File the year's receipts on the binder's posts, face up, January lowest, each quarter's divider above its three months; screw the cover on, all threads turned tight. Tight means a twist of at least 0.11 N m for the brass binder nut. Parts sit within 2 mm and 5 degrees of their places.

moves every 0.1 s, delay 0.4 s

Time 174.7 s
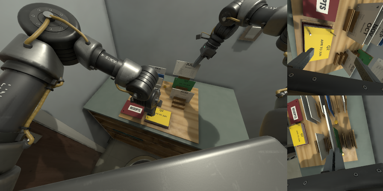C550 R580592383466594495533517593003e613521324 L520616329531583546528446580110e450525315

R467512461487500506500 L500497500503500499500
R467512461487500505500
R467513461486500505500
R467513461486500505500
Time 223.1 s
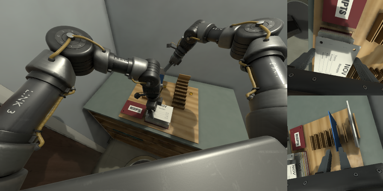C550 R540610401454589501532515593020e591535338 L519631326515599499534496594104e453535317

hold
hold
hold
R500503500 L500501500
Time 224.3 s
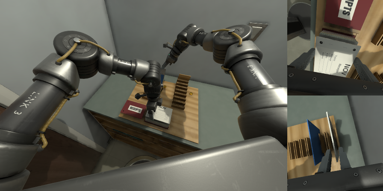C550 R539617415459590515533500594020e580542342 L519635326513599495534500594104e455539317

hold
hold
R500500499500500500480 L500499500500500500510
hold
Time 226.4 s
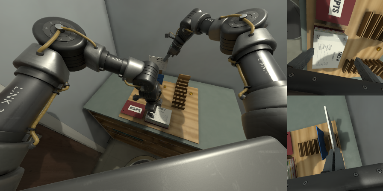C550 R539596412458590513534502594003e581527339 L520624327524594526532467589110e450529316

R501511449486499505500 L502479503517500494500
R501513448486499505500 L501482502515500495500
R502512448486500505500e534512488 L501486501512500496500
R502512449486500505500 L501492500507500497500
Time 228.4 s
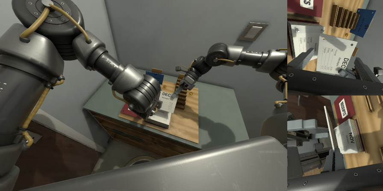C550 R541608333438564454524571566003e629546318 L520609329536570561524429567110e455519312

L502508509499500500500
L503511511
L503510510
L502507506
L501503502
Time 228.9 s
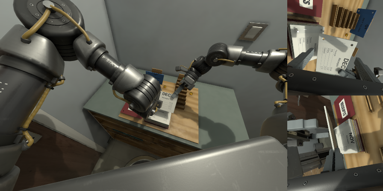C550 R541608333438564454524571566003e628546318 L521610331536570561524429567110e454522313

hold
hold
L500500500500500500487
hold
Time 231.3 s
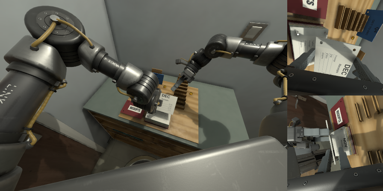C550 R542604346440569461526564573020e624542321 L521617333533579552527440575104e451526315

R492511552519501493500e473495514 L497515492482500506500
R491511553519501493500e474497513 L496515493482500506500
R491510552519500493500e475499512 L496514493482500506500
R492510551519500493500e475500511 L497513493483500506500
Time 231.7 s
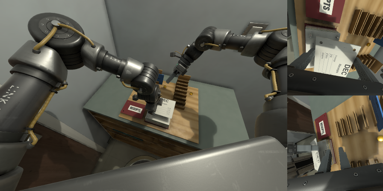C550 R538609370447583482530538588020e610537330 L520624329524594526532467589104e450530316

R493508543516500495500 L499510494487500505500
R495506530511501496500 L499506496493500503500
R498503516507501498500
hold
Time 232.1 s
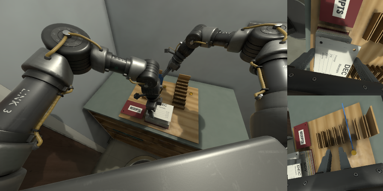C550 R535613391455589505533511594020e599536335 L519630327516599502533493594104e453535316

L500499499500500500500
hold
hold
hold
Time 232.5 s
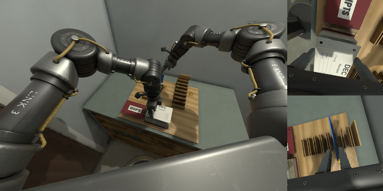C550 R533614399459590515533500594020e595537337 L519632326513599495534500594104e455536316

hold
R499502500 L500501500
R499506500 L500503500
R500513500 L500507500
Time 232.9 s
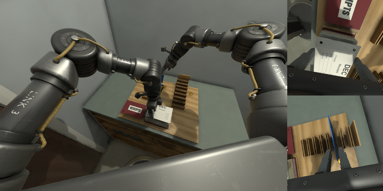C550 R533614399458590515533500594020e595537337 L519632326513599495534500594104e455536316

R500518500 L499511500
R500519500 L499511500
R500516500 L500509500
R500509499
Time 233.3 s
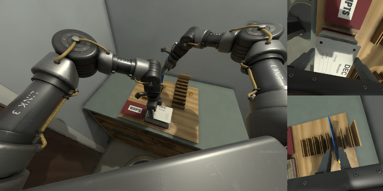C550 R533617399459590515533500594020e595538337 L519633326513599495534500594104e455537317

R499504499
L500500499
hold
R500499500500500500480 L499500500500500500510
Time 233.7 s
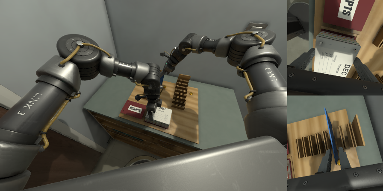C550 R533623399459590515533500594020e595542338 L519637326513599495533500594104e455540317

hold
hold
L500500499
R500500500
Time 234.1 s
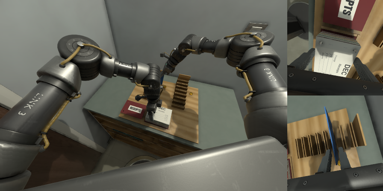C550 R533624399458590515533500594018e595543338 L519637326513599495533500594104e455540317

hold
hold
R500494500 L500491500502500499500
R500485500 L501482501505500498500
R500468500 L501478503510500496500
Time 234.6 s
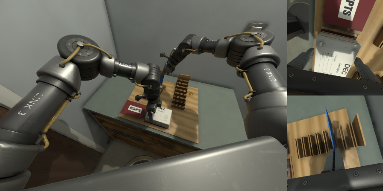C550 R533624399458590515533500594002e595543338 L518637326513599495533500594110e455540317

R500455499e501471495 L501479503515500495500
R500456497499500500500 L501479502518500494500
R500466492497500500500 L502479502518500493500
R502483478493500502500 L502479503518500493500
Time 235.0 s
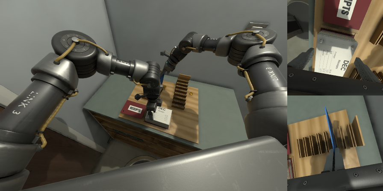C550 R533618399458590514533500594002e595539337 L519632326516599502533493594110e453536316

R504494465489500504500 L502479504519500493500e499481495
R506501454485500506500 L502479504519500493500
R508502449483500506500 L503478503519500494500
R507503447482500507500 L502478503519500494500
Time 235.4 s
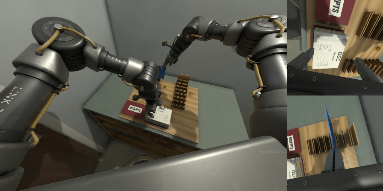C550 R534604395458590511534504594002e597531335 L520623327524593527531466589110e450529316

R506503447482499507500e526509488 L501479502518500494500
R506504447482499506500 L500484502514500495500
R505503448483500506500 L501489501509500496500
R506505447483500506500 L501494501505500498500
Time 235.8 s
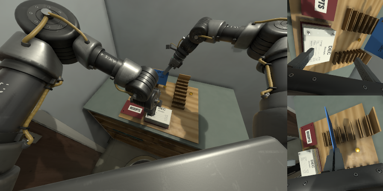C550 R536604379452587495533524591002e605532332 L520615329531582547528444578110e450523314

R506505447482500507500 L500498500
R506504448482500507500
R505504450484500506500e523516483
R504503462488499504500
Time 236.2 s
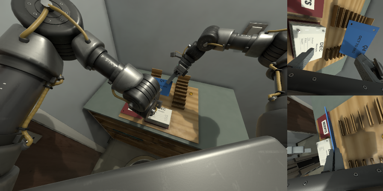C550 R538606358445579475530547583002e616537327 L520609329537570561523430567110e454520312

R502502477492499503500
R500501489
hold
hold
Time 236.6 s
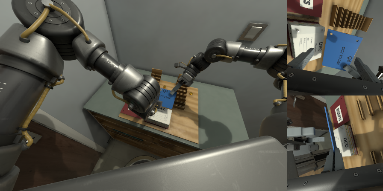C550 R541607337439567458525567570002e626545320 L520609329537570561523429567110e455519312

R500500500
hold
hold
L500502501
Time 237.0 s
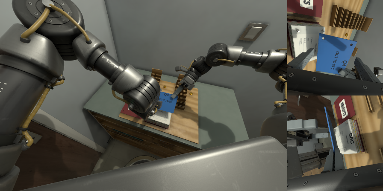C550 R541608333438564455523571567002e629547318 L520609329537570561523429567110e455519312

L501505504500499500500
L503509508
R500500500 L504511511
L503510510
L501507507
hold
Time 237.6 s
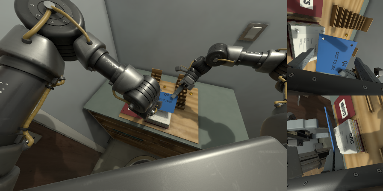C550 R541608333438564455524570567002e629547318 L521610330536570562523429567110e455520312

hold
hold
L500500500500500500487
L500500500
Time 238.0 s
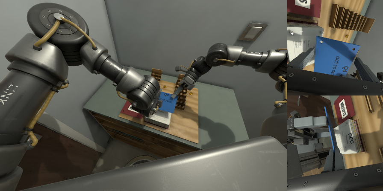C550 R541608333438564455524571567002e629547318 L522614334536570562523429567110e454525314

hold
hold
hold
hold
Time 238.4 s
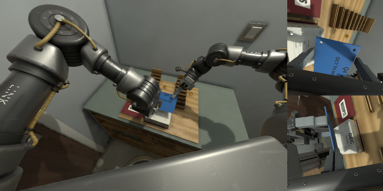C550 R541608333438564455524570567002e629547318 L522615334536570562523429567108e454525314

L500499500501500500490
hold
L500500500500500500500
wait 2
R499500500500500500518
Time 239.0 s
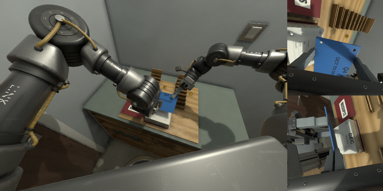C550 R541608333438564455523570567002e629547318 L522615334536570562523429567104e454525314

hold
hold
hold
R500499500
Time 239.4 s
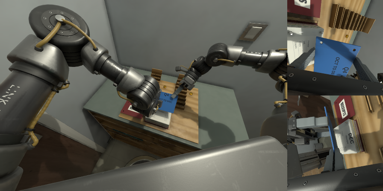C550 R541608333438564455524570567002e629547318 L522615334536570562523429567104e454525314

R501496503
R503493507 L499500499499500501500
R509490512503500498500 L499504497495500502500
R514490514507500496500 L498508496490500503500
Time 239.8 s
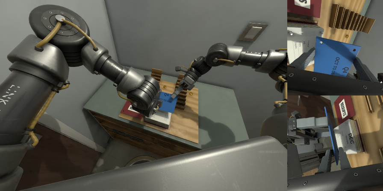C550 R541608334438564455523570567020e628547318 L522615334536570562523429567104e454525314

R519497512511499493500 L497512494485500505500
R521506507514498490500 L497514493482500506500
R523511503516498489500 L497516492481500506500
R523512502517498489500 L497516492481501506500
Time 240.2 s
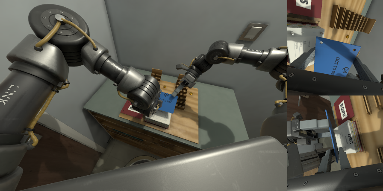C550 R543605337439566456525568569020e628543318 L522616333534573559524433570104e453526314

R524513502517498489500 L497515492481501507500
R523512502517498489500 L497514493481500507500
R523512502517498489500e509495488 L497515493481500506500
R523511503517498489500e509495488 L497515492481500506500
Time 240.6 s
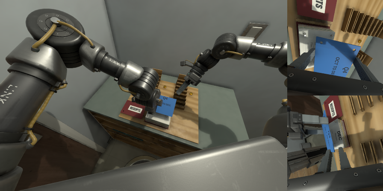C550 R552607340449581470531550581020e632540314 L521622331528588539529454584104e450528316

R523511503516498489500 L497514493483500506500
R521510502515498490500 L497512494485500505500
R516507501512499492500 L498507496490500503500
R510504501507499495500 L499504498
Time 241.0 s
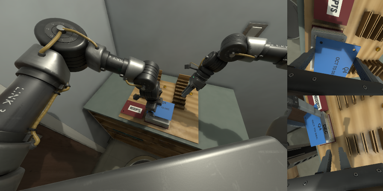C550 R562612341463592490534524591020e636538309 L519628328520597513532481593104e451533316

R504502500503500498500 L499501500499500501500
R500501500501500499500
hold
hold
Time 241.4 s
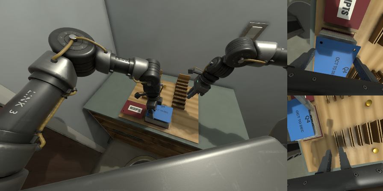C550 R569616342474596506534503594020e638538306 L519631326514599496533499594104e454536317

hold
L500501499
L499502499501500500500
L499506499
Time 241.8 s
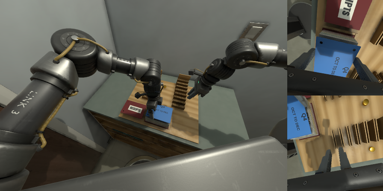C550 R570616342476597509533500594020e639538306 L518632326513599495533500594104e455536316

L500509500
L500509500
L500506500
hold
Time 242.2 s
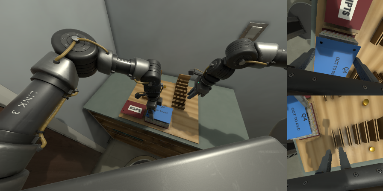C550 R570616342476597509533500594020e639538306 L518633326513599496533500594104e455537317

L500500500500500500510
hold
hold
hold
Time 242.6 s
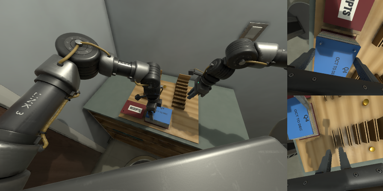C550 R570616342476597509533500594020e638538306 L518636326513599496533500594104e455539317

hold
hold
hold
hold
R500499500500500500506 L498491500
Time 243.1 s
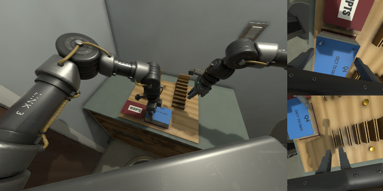C550 R570616342476597509533500594020e639538306 L518636326513599496533500594110e455539317

L494483500501500499500
L482481501504500497500
R497500500 L468486502507500496500
R486502501499500500500 L456491504510500495500e449485501
R474503503497500501500 L450496504511500494460
R461505506495500501500 L447498504511501494460
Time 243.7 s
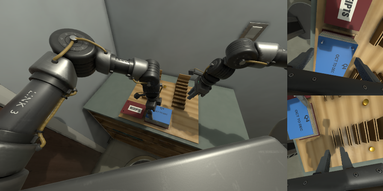C550 R570616342476597509533500594026e638538306 L517631326514599497533498594110e453536317

R453506508494500501500 L447500504511501494460
R447506509493500501500e456495539 L448502505511500494460
R447507508493500501500e453497536 L450507504510500495460
R447507508494499502500e453500532 L461521502508500496461
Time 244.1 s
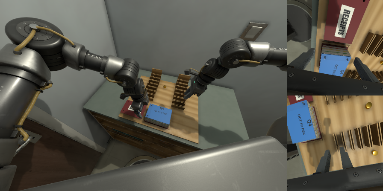C550 R561617343475597505534504594026e632538314 L497628328522597513533480592092e427531317

R448507508494499502500 L474534501505500497500
R449506508494500502500 L488535501503500499500
R449506509494500502500 L496526502
R448506508494500502500 L500513500
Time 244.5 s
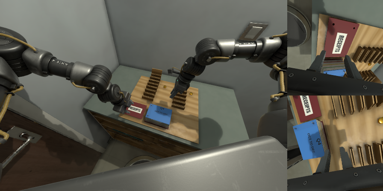C550 R542620346474596496533512593026e618536325 L479630329529592525531466589043e408533313

R448506508494500502500 L501504500
R447506508494500502500e449506514
R448507508493500501500
R447510508493500501500
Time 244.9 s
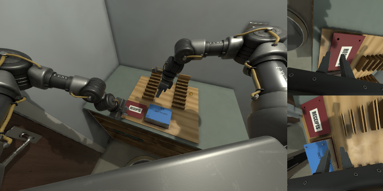C550 R521623350472595488532521592026e599539336 L474643329530591529531462587026e399546311

R448517506494500502500
R456530503496500502500
R468540499497500501500
R482536497
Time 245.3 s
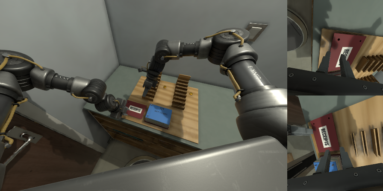C550 R497627353470593477532532589026e572544343 L474643329530591529531462587026e400548312

R493525497
R500512499
hold
hold
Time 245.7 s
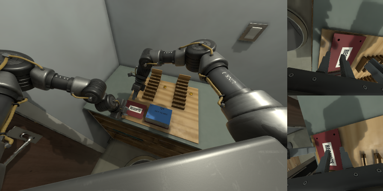C550 R483638353469591472531538587026e558552343 L474643329530591529530462587026e400547312

hold
hold
R500501500 L500502500
R499503500 L500504500
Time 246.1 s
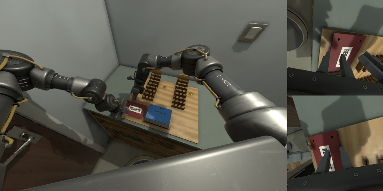C550 R482643353468591473531537588026e555557343 L474643329530591529531462587026e400547312

R499508500 L500509500
R499512500 L499512500
R499513500 L499513500
R499510500 L499511500
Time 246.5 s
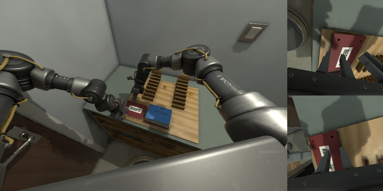C550 R482644353468591473531537588026e555557343 L474644329530591529531462587026e400548312

R499506499 L500506501
R500502497 L501502502
R499500495 L502500504
R498500494e501497500 L503500506
